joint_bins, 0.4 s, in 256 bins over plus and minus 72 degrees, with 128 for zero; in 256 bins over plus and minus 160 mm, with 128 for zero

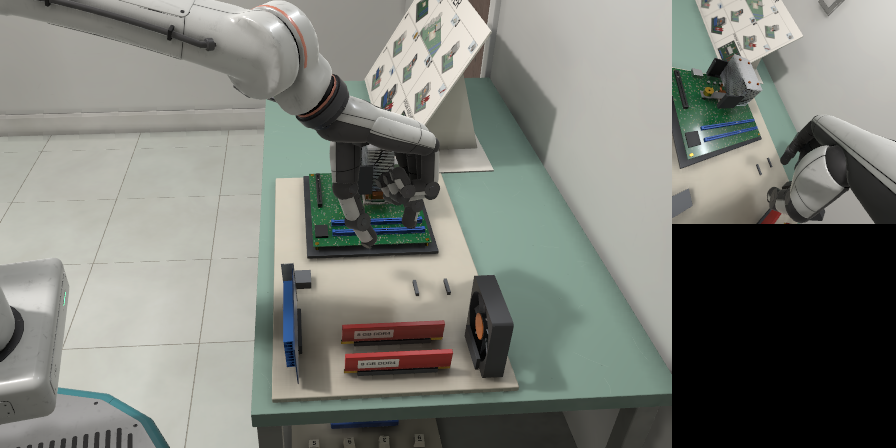R joints 18 6 99 10 45 -67, 664 -137 133, 11 -22 -97, 94 35 2, 27, tips 21 33 176, 22 100 178, 9 62 105, -14 57 94, -30 55 84. Torso joints 298. Base. Camera 427 -814 644, 19 79 -58, 97 -24 0

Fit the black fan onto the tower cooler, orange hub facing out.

138 153 94 116 141 161 50 128 128 128 128 128 128 128 128 128 128 128 128 128 128 128 128 128 128 128
